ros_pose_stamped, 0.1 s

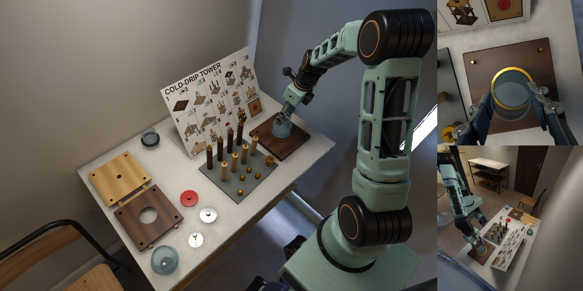R 456 -290 129, 18 0 -98, 7 -100 1, 50. Base. Camera 79 401 914, 45 -41 -80, -67 -75 1
pose: {position: {x: 0.4560, y: -0.2896, z: 0.1293}, orientation: {x: 0.995, y: 0.034, z: 0.089, w: 0.003}}
gripper: {position: 0.0501}
base: {forward: 0.0000, left: 0.0000, turn_left: 0.000}

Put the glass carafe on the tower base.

pose: {position: {x: 0.4560, y: -0.2896, z: 0.1243}, orientation: {x: 0.995, y: 0.034, z: 0.089, w: 0.003}}
gripper: {position: 0.0404}
base: {forward: -0.0002, left: 0.0002, turn_left: -0.001}
